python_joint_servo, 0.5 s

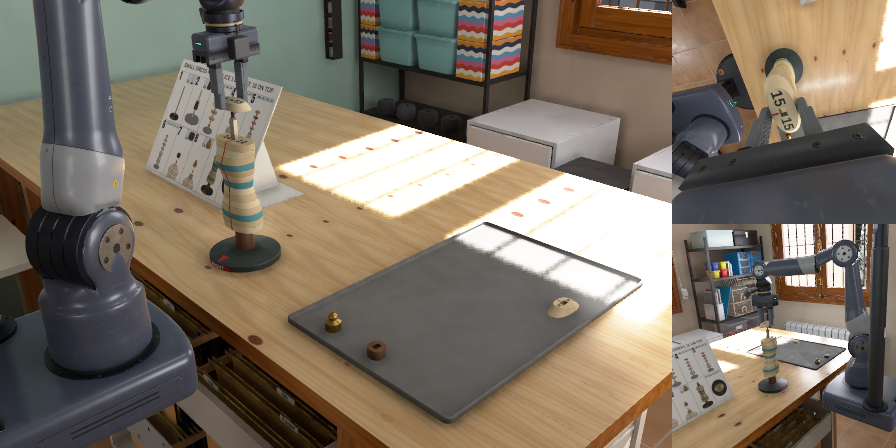R joints -26 16 77 0 88 -70, 424 175 316, 0 0 -100, 100 9 0, 39. Torso joints 589. Base. Camera -228 -888 647, 58 69 -43, 76 -65 -3
arm.servo_j([-0.446, 0.272, 1.339, -0.001, 1.531, -1.216])
arm.gripper.move(0.039)
torso.move(0.589)
base.move(0.000, 0.000, 0.000)

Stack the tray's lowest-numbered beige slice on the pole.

arm.servo_j([-0.445, 0.277, 1.367, -0.001, 1.498, -1.217])
arm.gripper.move(0.035)
